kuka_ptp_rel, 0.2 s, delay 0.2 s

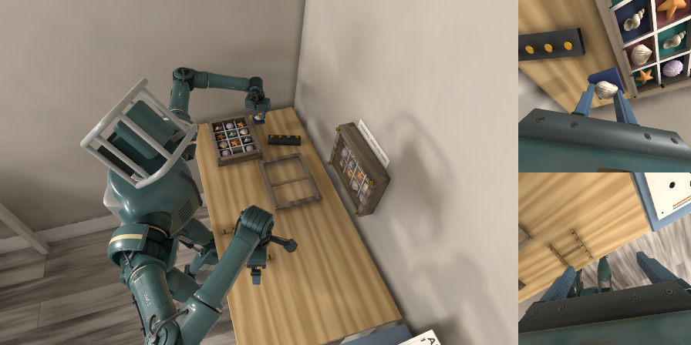R joints 131 53 -102 116 -59 98 -118, 358 -213 321, 0 0 -100, 0 -100 0, 110. L joints 76 99 -85 96 -100 77 -109, 330 613 107, 7 19 -98, -95 32 0, 35. Torso joints 352. Base. Camera 376 -587 1180, -2 62 -78, 100 4 0

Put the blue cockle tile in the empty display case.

L: PTP_REL {A1 -1.31, A2 2.94, A3 0.45, A4 10.15, A5 -0.43, A6 1.34, A7 7.51}
L: GRIP(25.0)
